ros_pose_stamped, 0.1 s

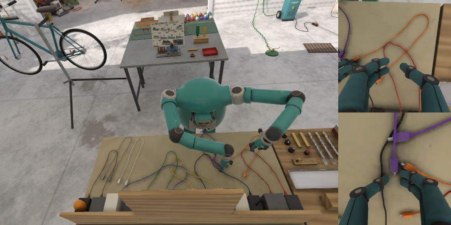R 431 114 868, -4 4 -100, -80 60 6, 22, tips 0 -20 145, 12 19 146, -12 19 147. L 372 310 994, -22 -5 -97, -1 100 -5, 22, tips 0 20 145, 12 -19 146, -12 -19 146. Base. Camera 974 -124 2038, -67 -9 -74, -2 99 -10
right_pose: {position: {x: 0.4310, y: 0.1145, z: 0.8678}, orientation: {x: 0.446, y: -0.895, z: -0.027, w: 0.009}}
right_gripper: {position: 0.0220}
right_thumb: {thumb_x: 0.0000, thumb_y: -0.0202, thumb_z: 0.1450}
right_index: {index_x: 0.0115, index_y: 0.0191, index_z: 0.1464}
right_middle: {middle_x: -0.0115, middle_y: 0.0189, middle_z: 0.1467}
left_pose: {position: {x: 0.3718, y: 0.3102, z: 0.9940}, orientation: {x: 0.002, y: -0.994, z: 0.025, w: 0.111}}
left_gripper: {position: 0.0221}
left_thumb: {thumb_x: 0.0000, thumb_y: 0.0200, thumb_z: 0.1453}
left_index: {index_x: 0.0115, index_y: -0.0192, index_z: 0.1464}
left_middle: {middle_x: -0.0115, middle_y: -0.0192, middle_z: 0.1464}
base: {forward: 0.0000, left: 0.0000, turn_left: 0.000}

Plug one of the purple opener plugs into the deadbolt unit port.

right_pose: {position: {x: 0.4192, y: 0.0983, z: 0.8681}, orientation: {x: 0.446, y: -0.895, z: -0.027, w: 0.011}}
right_gripper: {position: 0.0225}
right_thumb: {thumb_x: 0.0000, thumb_y: -0.0211, thumb_z: 0.1453}
right_index: {index_x: 0.0115, index_y: 0.0192, index_z: 0.1463}
right_middle: {middle_x: -0.0115, middle_y: 0.0189, middle_z: 0.1464}
left_pose: {position: {x: 0.3719, y: 0.3101, z: 0.9946}, orientation: {x: 0.002, y: -0.994, z: 0.025, w: 0.111}}
left_thumb: {thumb_x: 0.0000, thumb_y: 0.0200, thumb_z: 0.1454}
left_index: {index_x: 0.0115, index_y: -0.0197, index_z: 0.1468}
left_middle: {middle_x: -0.0115, middle_y: -0.0191, middle_z: 0.1464}
base: {forward: 0.0000, left: -0.0001, turn_left: 0.000}
